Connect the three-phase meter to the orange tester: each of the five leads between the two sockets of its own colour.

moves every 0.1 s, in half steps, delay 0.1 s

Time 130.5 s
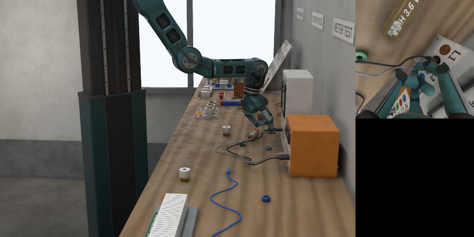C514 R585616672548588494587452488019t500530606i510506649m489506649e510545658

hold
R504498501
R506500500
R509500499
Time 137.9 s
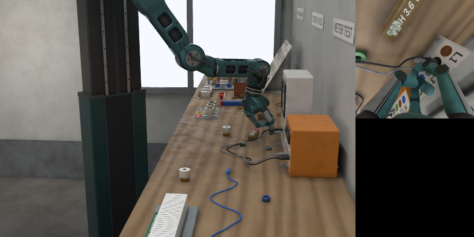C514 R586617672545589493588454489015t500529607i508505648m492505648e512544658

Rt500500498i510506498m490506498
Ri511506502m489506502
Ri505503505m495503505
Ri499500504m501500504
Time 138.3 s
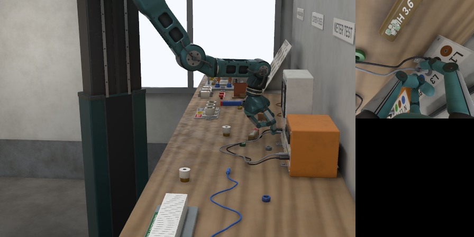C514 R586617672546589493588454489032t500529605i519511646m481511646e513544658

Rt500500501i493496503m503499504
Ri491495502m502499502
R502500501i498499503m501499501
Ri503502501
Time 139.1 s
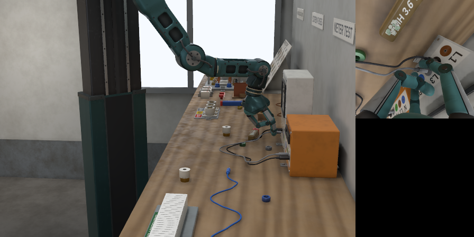C514 R586617672546589493588454489031t500529606i517510652m481511652e513544658

R505494498501500492500i506503501
R498494499501500492500i506503502
R488498502i504502502
R488500504i501501502
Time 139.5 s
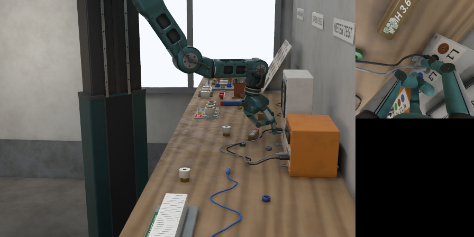C514 R586615672550587494586450488034t500529606i522513653m481511652e510545657

R495502502i497498500
Ri493496499
hold
Ri498499499
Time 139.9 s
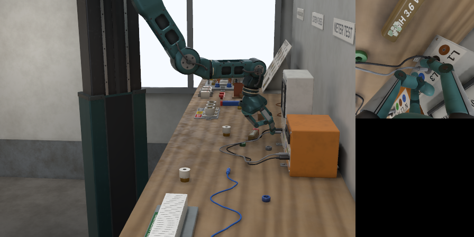C514 R585616672550586494586450489032t500529606i518511653m481511652e508546657

hold
Ri495497500m505497501
Ri480489489m518490492
Ri480488488m520488488
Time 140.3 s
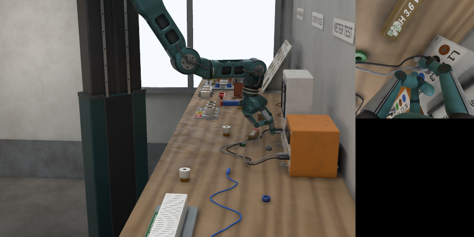C514 R585616672550586494586450489027t500529606i515508652m484509652e508546657

Ri482489487m520489487
Ri481489485m519489486
hold
hold
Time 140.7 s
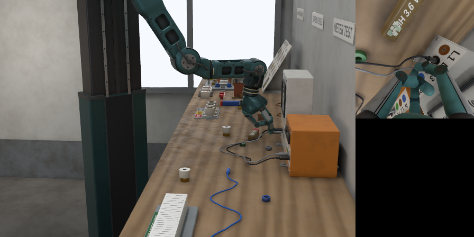C514 R585616672550587494586450489016t500529606i507504648m490505649e508546657

Rt500500499
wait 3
R510500497
R523502496
R546500493
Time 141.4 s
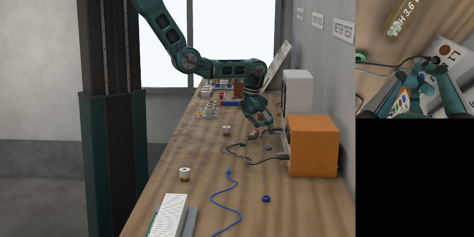C514 R585616672549587494586451489015t500529605i507504648m491505649e509546657

R568496491t500500501
R575494491
R509506499500500500500t500500499
R515510500501500503500
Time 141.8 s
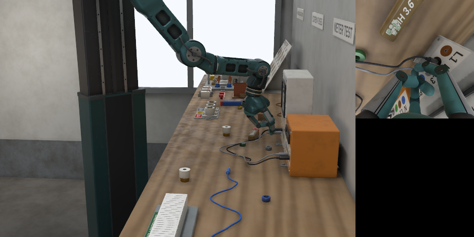C514 R586616672547588494587453489015t500529606i507504647m492505647e516541659

hold
hold
R509510495499500497500
R508510497
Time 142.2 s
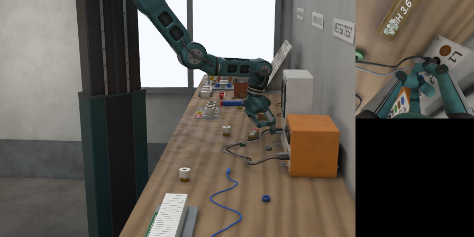C514 R587617672545589494588454489014t500529605i507504647m492505647e515542658

R508508497t500500502
hold
R505506498
R505504498
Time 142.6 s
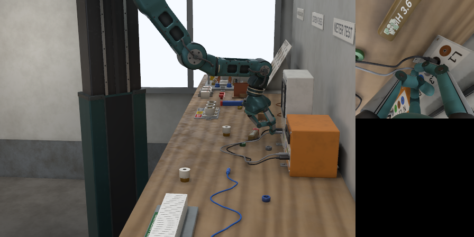C514 R587617672545589494588455489014t500529606i507504647m492505647e514542658

R503502499t500500499
Rt500500498
R503502499t500500499i498499498m501499498
Ri510506499m490506499
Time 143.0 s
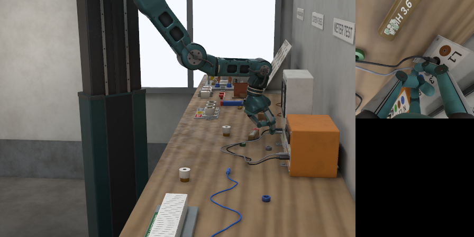C514 R587617672545589494589455489015t500529605i507504647m492505647e514543658

Rt500500501
Ri510506498m490506498
Rt500500501i510506502m491505502
Ri505503505m497502505
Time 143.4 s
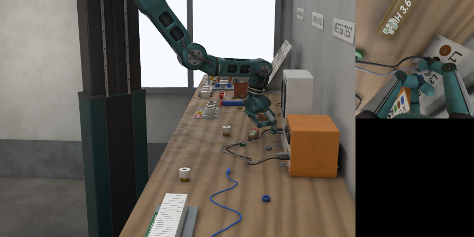C514 R587617672545589494588455489030t500529606i517510645m482511645e514543658

Ri498499504m502499504
Ri492496502m502499503
Ri491495501
Ri499500503m501500501
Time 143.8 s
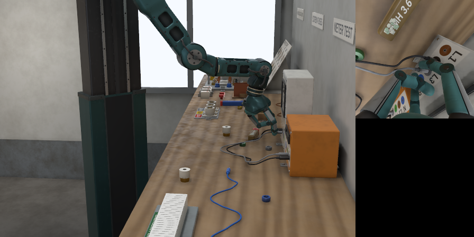C514 R587617672545589494588454489030t500529606i515509649m480511651e514543658

Ri504503503m501499501
Ri507504502
Ri508505502
Ri511506502
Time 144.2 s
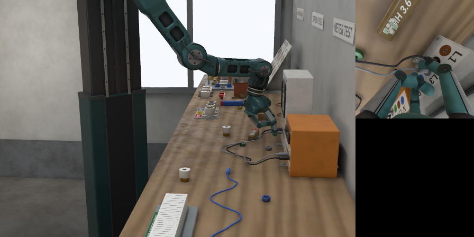C514 R587617672545589494588455489030t500529606i516509652m481511652e514543658

R504496501500500494500i512507502
R506492502500500489500i512507502
R499496504499500493500
R489500506i506503502
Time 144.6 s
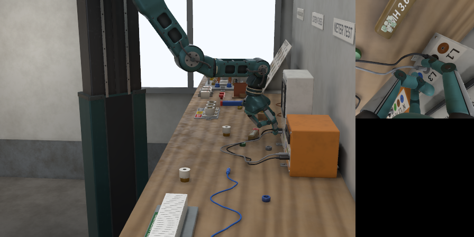C514 R587616671549587494586451489035t500529606i523513652m481511652e512544658

Ri501501503
R495500507i497498502
Ri493496501
R499502502500500500500i491495499
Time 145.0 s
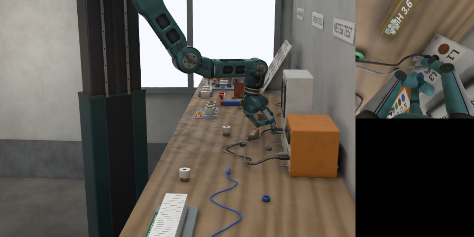C514 R586615672549587493586450489034t500529606i521512654m481511652e510546658

Ri494497498
Ri500500498
R499500497i492495499m510494500
Ri480488487m520488488
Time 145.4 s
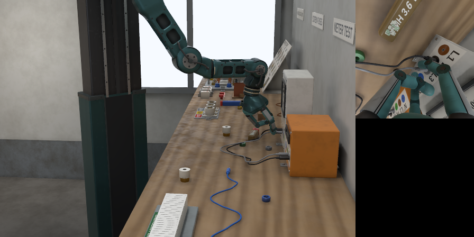C514 R586616672549587493586450489029t500529606i515509652m482511652e509546658

Rm520488488
Ri481489486m519489486
Ri481489485m519489485
hold
